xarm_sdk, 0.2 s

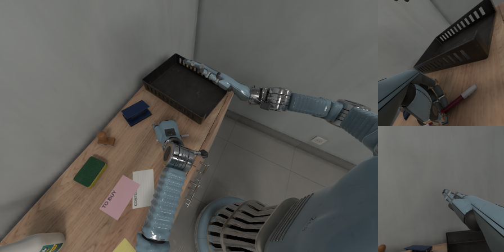R 526 -80 998, 23 75 -62, 94 -1 34, 54, tips 57 141 61, 29 204 87, 5 218 92, -19 206 88, -44 175 77. L 545 51 818, 4 9 -99, -88 47 1, 5, tips 13 -76 126, 25 -98 127, 7 -98 127, -11 -97 123, -28 -97 106. Camera 281 226 1448, 35 -37 -86, -66 -75 6
right.set_servo_cartesian([526.5, -80.3, 997.6, 151.5, -45.4, 110.4])
right.set_gripper_position(424)
right.move_thumb(57.5, 140.5, 60.7)
right.move_index(29.3, 204.1, 86.6)
right.move_middle(4.7, 217.7, 91.9)
right.move_ring(-19.4, 205.9, 87.9)
right.move_little(-44.3, 175.3, 76.7)
left.set_servo_cartesian([544.7, 50.9, 818.5, 179.5, 5.8, -117.8])
left.set_gripper_position(40)
left.move_thumb(13.0, -76.2, 125.6)
left.move_index(24.9, -97.7, 127.1)
left.move_middle(6.8, -97.9, 126.7)
left.move_ring(-11.3, -97.2, 122.6)
left.move_little(-27.9, -96.7, 106.1)

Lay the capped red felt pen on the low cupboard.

right.set_servo_cartesian([526.2, -80.2, 997.6, 151.5, -45.4, 110.4])
right.set_gripper_position(422)
right.move_thumb(57.8, 140.6, 60.8)
right.move_index(29.2, 204.1, 86.6)
right.move_middle(4.2, 217.4, 92.8)
right.move_ring(-19.5, 206.0, 87.8)
right.move_little(-44.3, 175.4, 76.5)
left.set_servo_cartesian([544.4, 51.7, 815.3, 179.6, 5.7, -117.8])
left.set_gripper_position(3)
left.move_thumb(14.8, -83.3, 123.0)
left.move_index(24.1, -92.5, 125.5)
left.move_middle(6.2, -95.1, 125.7)
left.move_ring(-11.3, -95.8, 122.2)
left.move_little(-27.8, -96.9, 106.0)
